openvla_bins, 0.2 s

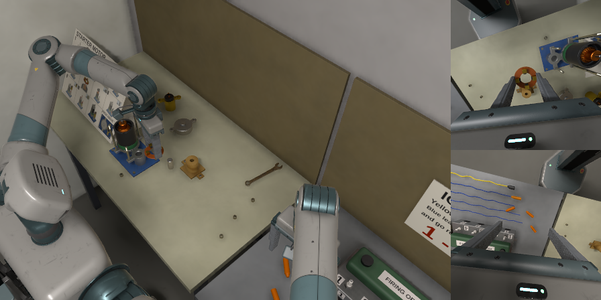R 168 269 937, -1 65 76, -72 -53 45, 128. L -241 -5 1337, 0 65 76, -55 -63 54, 56. Base. Camera 1202, 1 -65 -76

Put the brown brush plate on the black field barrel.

128 128 128 128 128 128 255 105 96 130 129 126 124 92 128 128 128
